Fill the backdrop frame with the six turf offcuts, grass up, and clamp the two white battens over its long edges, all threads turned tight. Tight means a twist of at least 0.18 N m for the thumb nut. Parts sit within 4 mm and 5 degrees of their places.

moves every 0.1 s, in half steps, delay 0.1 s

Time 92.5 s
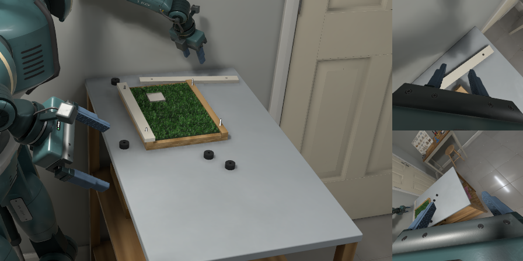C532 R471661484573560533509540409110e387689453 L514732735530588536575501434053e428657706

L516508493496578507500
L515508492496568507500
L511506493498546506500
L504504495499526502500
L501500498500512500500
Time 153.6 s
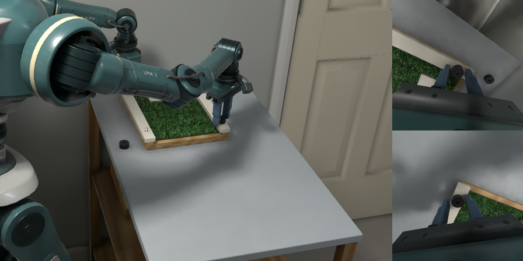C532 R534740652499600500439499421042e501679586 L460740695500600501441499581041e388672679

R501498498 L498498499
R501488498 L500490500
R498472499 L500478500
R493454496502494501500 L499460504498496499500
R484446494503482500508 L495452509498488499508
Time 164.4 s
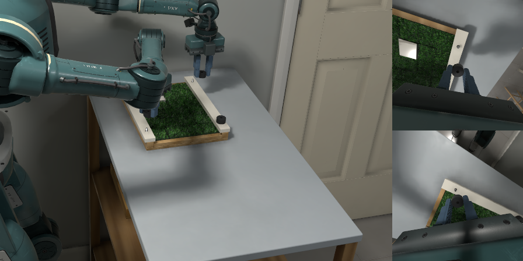C532 R483729637500600500416500554027e481668563 L519729704500600500588500548026e444670695

L491502532500404500500
L494500529501418498500
L496500520503438500500
L498500512500462500500
L499500504500482500500
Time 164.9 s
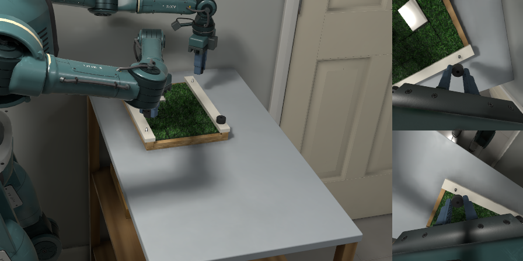C532 R483729637500600500416500554027e481668563 L517730711500600501533499594026e443671695

hold
L500500500
hold
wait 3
R500500497 L496500502
R498502493 L489502504
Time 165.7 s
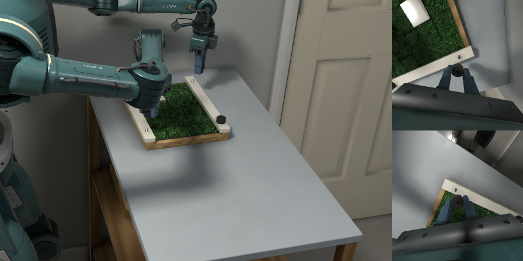C532 R483729637500600500416500554027e481668563 L517729711500600500528500596026e444671695

R498508490 L482506506499500502500
R498514487500500503500 L481512507
R498524490 L488520505
R500532494 L493528502
R500530497 L497526500
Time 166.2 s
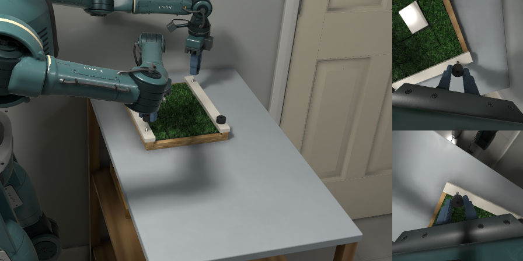C532 R483732635499600500416499554027e482669560 L514732713500600500529500596026e440673697

R500520500 L499518502
L500508500
R500504500
hold
hold
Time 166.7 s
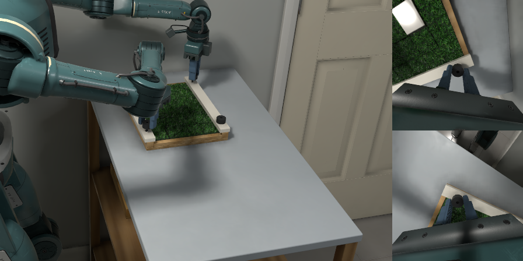C532 R483737634499600500416499554027e481672561 L513736713500600500529500596026e440674697

hold
L500500500498500499500
R500504500 L500504497
R500508500 L498508499
R500510500 L498510499499500502500
R500508500 L500508500
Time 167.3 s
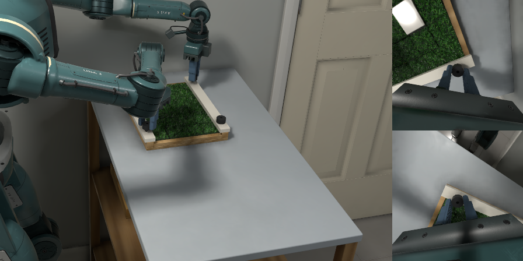C532 R483738634499600500416499554027e481672561 L513737712500600499529501596026e440675697

L501506498
hold
L500502500
hold
hold
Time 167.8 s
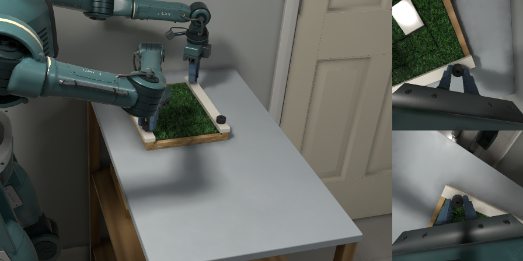C532 R483738634499600500416499554027e481672561 L513738712499600499529501596025e440675696

R502498501
R499490502
R499480502500500500500
R500472503
R503470503500500497500
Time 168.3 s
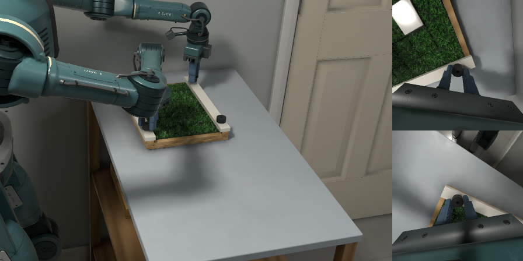C532 R483737634499600500416499554027e481672561 L513738712499600499529502596025e441675696

R502476501
R502478504
R503478505
R505484504
R503488503
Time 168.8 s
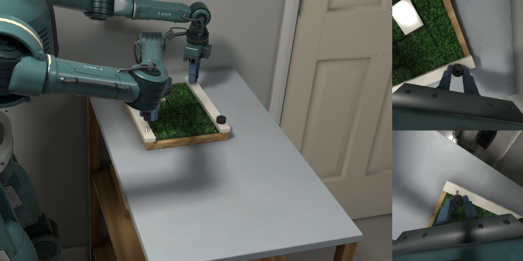C532 R483731635500600500416500554027e482668562 L513738712499600499529501596025e441675696

hold
hold
hold
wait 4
R498504499
R497508497502500501500
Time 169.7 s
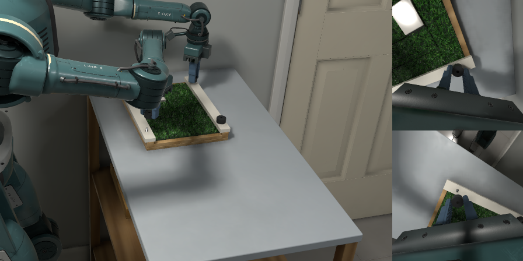C532 R484730636500600500416500554027e482667562 L513738712499600499529501596025e441675696

R495516493
R495520493
R497524495
R498524496
R500520497
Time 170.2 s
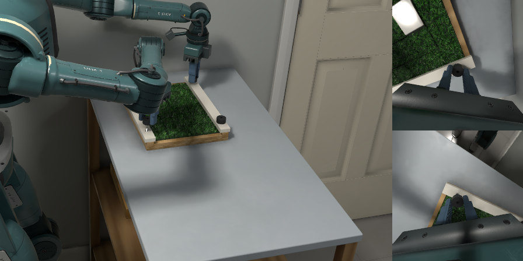C532 R483735635499600500416499554027e482670561 L513738712499600499529501596025e441675696

R500512500
R500504500
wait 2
R500500500
R500502500
R498504499500500503500
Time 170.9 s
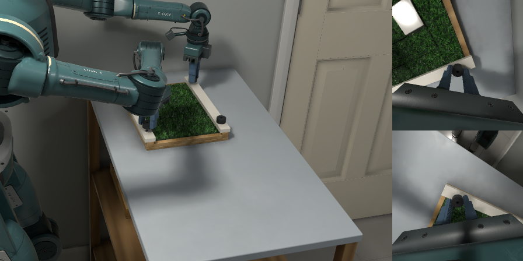C532 R483737634499600500416499554027e481671561 L513738712499600499529501596025e441675696

R498508499
R500508500
R500508500
R500506500
hold
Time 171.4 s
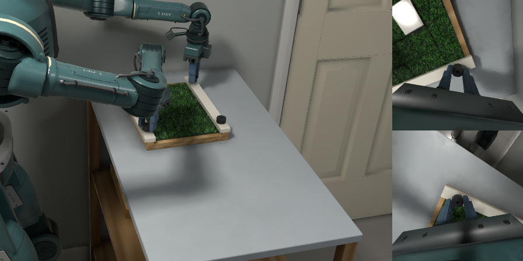C532 R483739634498600500416498554027e481672561 L513738712499600499529501596025e441675696

hold
R500502500 L500500500
R500504500500508500500 L500502500500506500500
R500504500500546500500 L501502498498544499500
R500504500500586500500e494518498 L500502497498586499500
R500504500497606500500 L500504497500606497500
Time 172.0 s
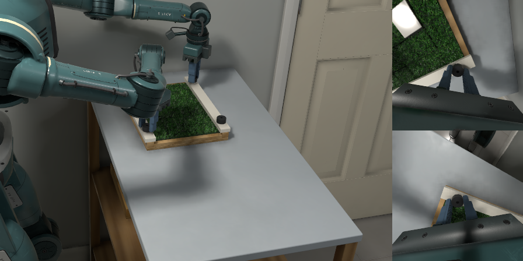C532 R483739634498600500424499565027e481673561 L513738712499600499540501591025e441675696

R500504500497612500500 L498504499498612499500
R500504500499612502500 L498504499497612497500
R500504500499614502500 L498504499497612497500
R499504502497614500500e489524501 L498504499498612499500
R500502503497612500500 L500504500498610499500
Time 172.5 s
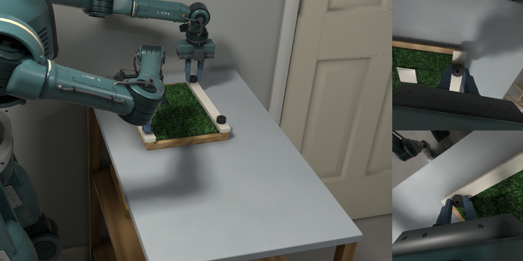C532 R483739634498600500512500599027e479677560 L513738712500600499599501516025e440674697

R500502503499612502500 L500504500498612499500
R500502503499612502500 L500504500497612497500
R500502503499614502500 L500504500496612499500
R500502503499614502500e483526501 L500504500497612497500
R500502503499616502500 L500504500497614497500
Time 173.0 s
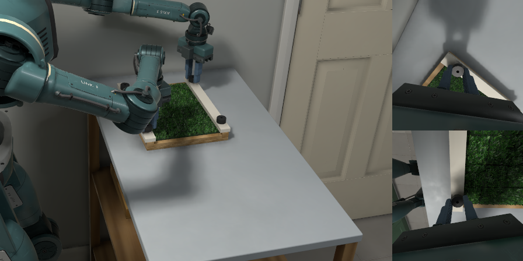C532 R483740634498600500590501544026e476682560 L513738712499600500567500425025e440672698

R500502503499614502500 L500504500497614497500
R500500503499612502500 L501504498496612499500
R502500504499614502500 L501504498496612499500
R502500504499614502500e479526506 L501504498496612499500
R502500504499614502500 L501504498496612499500
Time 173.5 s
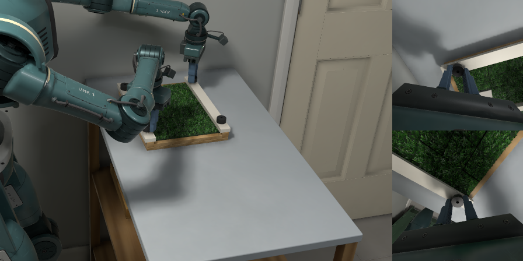C532 R482740633499600500584501446026e472688560 L513738713500600500472500404025e440671699

R502500504500612500500e489514504 L501504498496612499500
R502500504500614500500e494504500 L501504498497612500500
R500500503500614500500e500500500 L503504497497612500500
R502500501499614502500e503498500 L503504497496612499500
R502500501499614502500e499502502 L503504497496614499500
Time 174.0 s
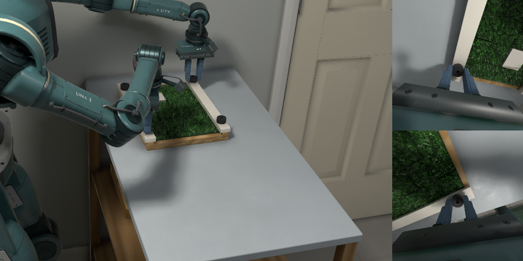C532 R482740634498600500499500400026e470691561 L513738713500600500404500473025e440670699

R502500501499614502500e497502503 L503504497497614500500
R500500503497614500500e496502505 L501504496498612499500
R500500503497610500500 L501504496497610497500
R500500503499610502500 L501504496497612500500
R500498503499606502500 L501504496497606500500
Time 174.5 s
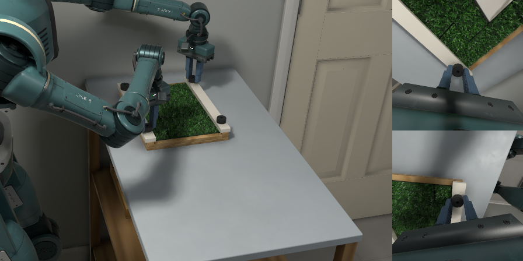C532 R482740634499600500414499448026e469693561 L513738713500600500426500567025e441669699

R500498503499568502500 L500504497497566500500
L500504497497528500500
hold
hold
R500500503500500503510 L500504497497498500510
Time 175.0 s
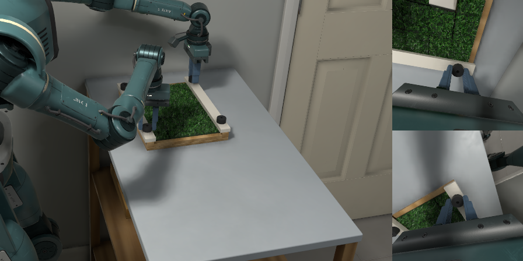C532 R482740634499600500400499496026e466695562 L513738713500600500469500595025e441669698

R500500503500500503509
hold
R500498500500498500500
R498498499500492500500 L500498500500492500500
R498500499501454498500 L499500502500454500500
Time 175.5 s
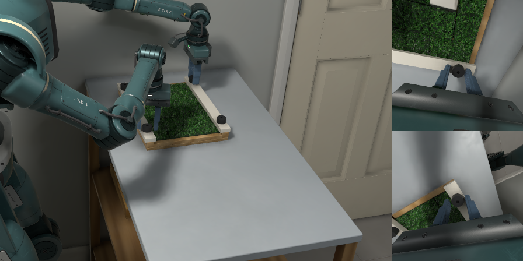C532 R483740634498600500400498496035e466695563 L513739713500600499468501595035e441669698

R501502498501412498500 L499500502502412501500
R501502498501390498500 L499500502502390501500
R501500498500386500500 L500500500502388501500
R498500499500388500500 L499500502502388501500
R498502499503388500500 L499500502502388501500
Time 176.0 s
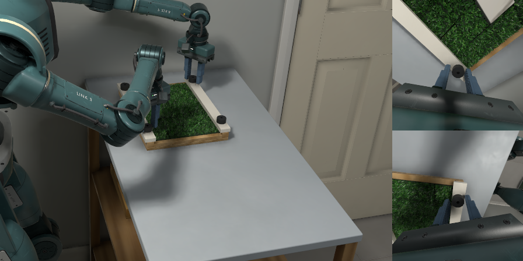C532 R483740634499600500428499430035e470690561 L513739713500600499413500550035e441670698

R498502499503388500500 L499500502502388501500
R501500498501386498500e513482498 L498500499500386500500
R500500500501388498500 L498500499500386500500
R500500500502386501500 L497500500502386501500e498512499
R501500498502386501500 L500500500500386503500
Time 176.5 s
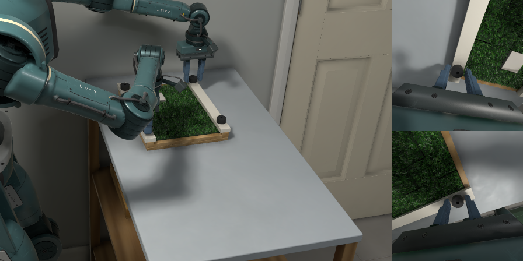C532 R482740634499600500522500402035e475685560 L513739713500600499412499452035e440670699

R501500498503388500500 L500500497502388501500
R500500500501386498500 L498500499502386501500
R500500500501386498500 L498500499502386501500
R502500501503386500500 L500500500502386501500
R502500501503388500500 L501500498502388501500
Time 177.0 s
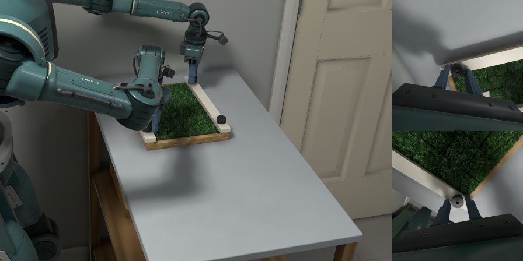C532 R483740634499600500595501469035e478679560 L513739713500600499497499400035e440672698

R500502500500386500500 L501500498502388501500
R500500500500386500500e503488503 L501500498502386501500
R500500500502386501500 L501500498502384501500
R500500500503386500500 L501500498502386501500
R500500500503388500500 L500500500502388501500
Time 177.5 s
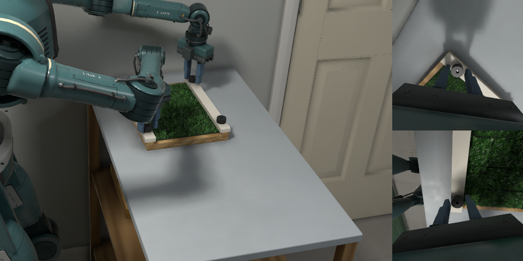C532 R483740634498600500576502565035e480675561 L513739712500600499584500446035e440673698

R500500500501386498500 L500500500500386500500
R500500500501386498500 L502500501500386500500
R497500500502386501500 L502500501500386503500
R499500502502386501500 L502500501500386503500
R500502500500386500500 L503500500502386501500
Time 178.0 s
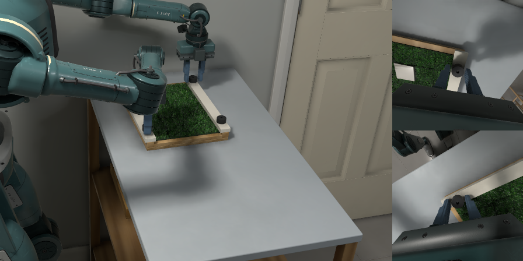C532 R483740634498600500484500599035e481670561 L513739712500600499590501543035e440674697

R500500500501386498500 L502500501502386501500
R500500500503392500487e503494500 L500500500502392501488
R500500500502432501500 L500500500500432500500
R498500499500474500500 L500500500500474500500
hold
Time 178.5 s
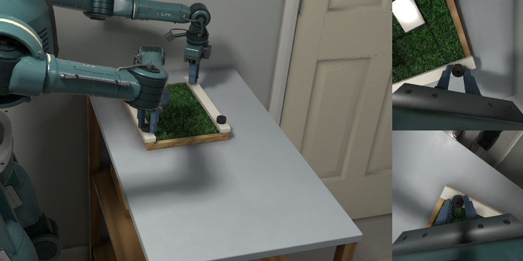C532 R483740634498600500413498548028e482668562 L513739712500600499522501598027e440675696

R500500500500508500500 L500500500500508500500
R500500500499546502500 L498500499500546500496
R500500500499588502500 L498500499498588499500
R500500500497610500500 L498500499498610499500
R500500500497614500500 L498500499498614499500
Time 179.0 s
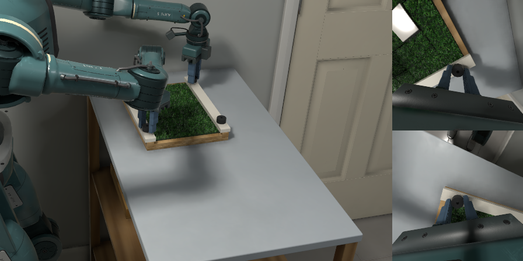C532 R483740634498600500430499571027e482669562 L513739712500600499549501587027e440675696

R500500500499614502500e495518496 L498500499498614499500
R500500500500614500500 L498500499498614499500
R500500500497612500500 L500500500498612499500
R500500500497614500500 L500500500498614499500
R500500500497614500500 L499500502498614499500
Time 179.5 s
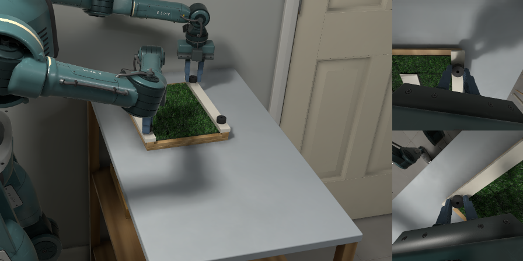C532 R483740634498600500525500597027e481672561 L513739712500600499600501503027e440673697

R500500500499612502500 L499500502500612497500
R500500500499614502500 L500500500500614497500
R502498501497614500500 L500500500498614499500
R500498500497612500500e490522499 L502502501498612499500
R500498500499614502500 L502502501497614497500
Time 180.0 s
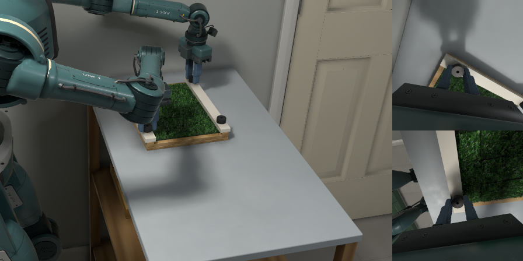C532 R483740634499600500596501528027e480676560 L513739712499600499554500416027e440672698

R500498500499612502500 L502502501497614497500
R500498500499614502500 L500500500498614499500
R499498502499614502500 L501500498498612499500
R499498502499612502500 L501500498497612497500
R499498502499614502500 L501500498497614497500
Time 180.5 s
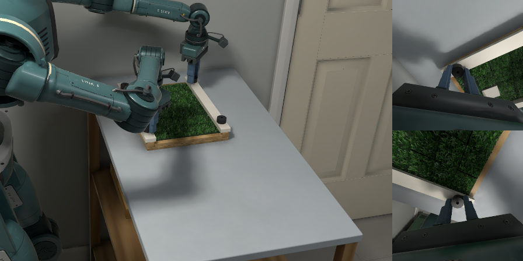C532 R483740634499600500574501432027e477681560 L513739713499600499456499410027e440671698

R499498502499614502500 L501500498498616499500
R499498502499614502500 L500500500498614499500
R499496502499614502500e481526504 L500500500498614499500
R499496502499612502500 L500502500498612499500
R499496502497614500500 L500502500498614499500
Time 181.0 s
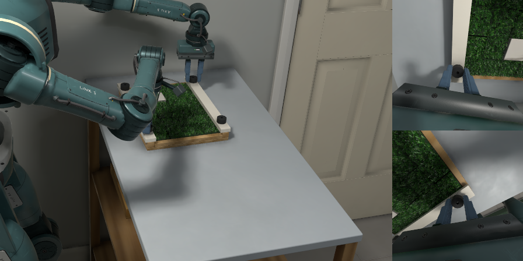C532 R483740634498600500480500402027e473687560 L513739713500600499400500492026e441670699

R500496503497612500500 L501502498498612499500
R500496503499612502500 L501502498498612499500
R500496503499612502500 L501502498498614499500
R500496503499606502500 L501502498498608499500
R500496503500568500500 L501500498498568499500
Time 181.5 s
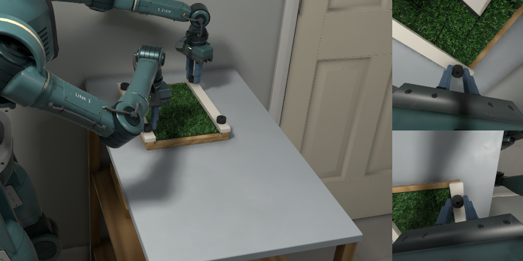C532 R482741634498600500406498467027e468693561 L513739713499600499442500581026e441669698

R500496503500528500500
hold
hold
R500496503500498500510 L501500498498500499509
R500496503500498500508
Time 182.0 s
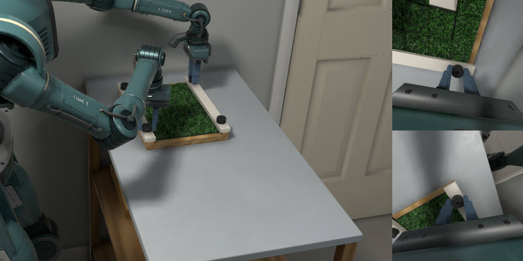C532 R482741634498600500400498497027e466695562 L513739713499600499468500595026e441669698

hold
R501502498
R501502498500492500500 L499502502500492500500
R500502497500454500500 L499500502502454501500e498508499
R498502499503412500500 L499500502502412501500
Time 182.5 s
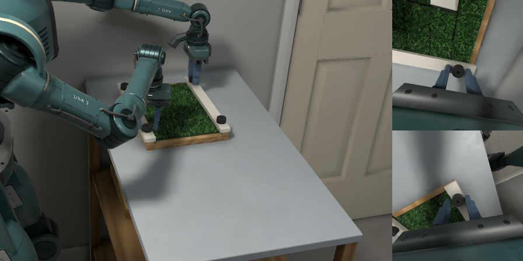C532 R483740634498600500400498495035e466694562 L513739713500600499467501594035e441669698

R500502500503390500500 L500500500502390501500
R500500500501386498500 L499500502502386501500
R500500497501388498500 L499500502502388501500
R500500497501386498500e517482496 L499500502502386501500
R501500498500386500500 L500500500502386501500
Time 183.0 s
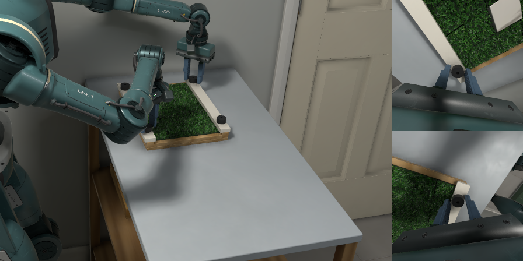C532 R482740634499600500444499417035e472689560 L513739713500600499405500531035e441670698

R500500500502386501500 L498500499500386500500
R500500500503388500500 L498500499500386500500
R500500500503386500500 L498500499502386501500
R500500500501386498500 L500498500502388501500
R501502498501386498500 L500500500502386501500
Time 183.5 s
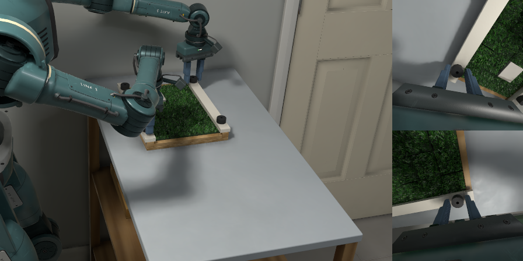C532 R482740634498600500541501409035e476683560 L513739713500600499424499435035e440671698

R501502498501388498500 L500500500500388503500
R501500498502388501500e507486501 L500500497500386503500
R500500500502386501500 L500500497502386501500
R500500500503386500500 L498500499502386501500
R500500500501386498500 L500500500502386501500
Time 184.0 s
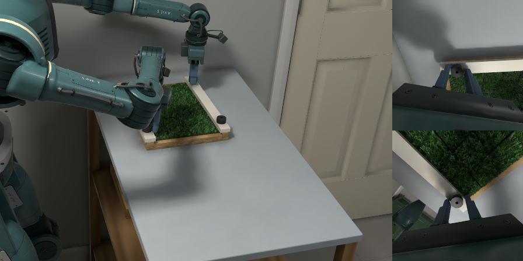C532 R483740634498600500599502488035e479678560 L513739712499600499517499401035e440672698

R502500501501388498500 L501500498502388501500
R499500502502386501500 L501500498502386501500
R500500500502386501500 L500500500502386501500
R500500500501388498500 L503500500502388501500
R502500501503386500500 L503500500502386501500
